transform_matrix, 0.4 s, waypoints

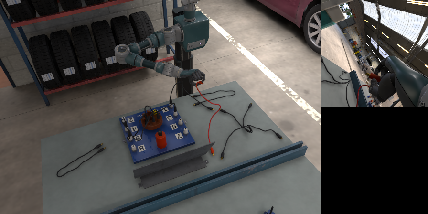R 496 -128 224, 74 34 -58, 24 67 70, 3, tips 18 33 106, 18 58 108, 6 45 63, -10 43 56, -22 42 51. Base. Camera 1683 -717 1283, -71 19 -68, 34 94 -9
matrix: -0.629 0.244 0.738 0.496 0.659 0.671 0.340 -0.128 -0.412 0.700 -0.583 0.224; gripper: 0.003; thumb: 0.018 0.033 0.106; index: 0.018 0.058 0.108; middle: 0.006 0.045 0.063; ring: -0.010 0.043 0.056; little: -0.022 0.042 0.051
base: 0.000 0.000 0.000

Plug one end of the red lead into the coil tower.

matrix: -0.263 0.388 0.883 0.526 0.747 0.661 -0.068 -0.214 -0.610 0.642 -0.464 0.225; gripper: 0.000; thumb: 0.020 0.049 0.098; index: 0.022 0.042 0.098; middle: 0.006 0.045 0.064; ring: -0.011 0.043 0.056
